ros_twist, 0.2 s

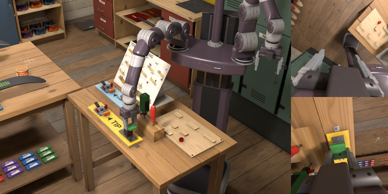R 526 -285 91, 0 0 -100, 86 -51 0, 42. L 249 334 429, 0 0 -100, 0 -100 0, 94. Base. Camera 2002 431 1346, -77 -33 -55, -39 92 0

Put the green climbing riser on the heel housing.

right_twist: {linear: {x: -0.014, y: -0.021, z: -0.007}, angular: {x: 0.00, y: 0.00, z: 0.02}}
right_gripper: {position: 0.032}
left_twist: {linear: {x: 0.000, y: 0.000, z: 0.000}, angular: {x: 0.00, y: 0.00, z: 0.00}}
left_gripper: {position: 0.094}
cmd_vel: {linear: {x: 0.000, y: 0.000}, angular: {z: 0.00}}
